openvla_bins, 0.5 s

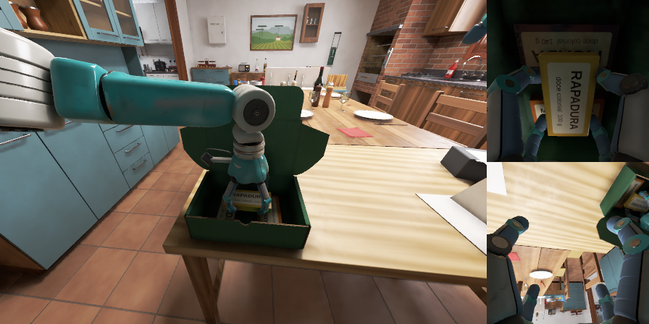R 336 -119 184, -16 52 84, -79 -58 20, 114, tips 0 -64 123, 64 0 123, 0 64 123, -64 0 123. L 11 89 388, 0 85 53, -63 -41 66, 75, tips 0 45 123, 43 0 123, 0 -43 123, -45 0 123. Base. Head 5 32. Camera 1107, 0 -85 -53

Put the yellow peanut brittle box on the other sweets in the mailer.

128 128 128 128 128 128 232 128 128 128 128 128 128 128 128 128 128 128 128 128 142 137 128 128 128 122 128 128 128 128 128 128 128 128 128 128 128 128 128 128 128 128 128
